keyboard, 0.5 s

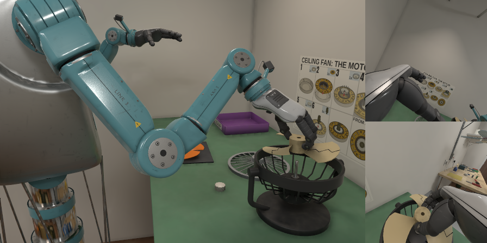R 267 229 583, 42 88 21, 44 0 -90, 37, tips 15 19 124, 24 71 125, 7 71 126. L -61 0 1010, 60 26 -76, -80 19 -57, 96, tips 15 12 123, 21 -106 124, 4 -106 125. Base. Camera 431, -1 30 96, 100 2 0

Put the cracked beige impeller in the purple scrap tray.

R> r10 x16 thumb 0 2 0 index 0 -2 0 middle 0 -2 -1
